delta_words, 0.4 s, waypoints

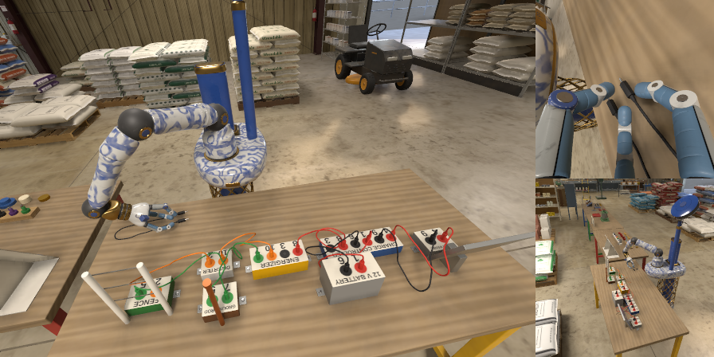R -421 670 667, 74 59 32, -54 81 -24, 28, tips 0 -22 147, 19 11 146, -19 11 146. Base. Camera 714, -3 60 80, 100 6 0

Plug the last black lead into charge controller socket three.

R right 17 down 28 away 19 cw 5 open 1t500499500i500500500m500500500 B500500500
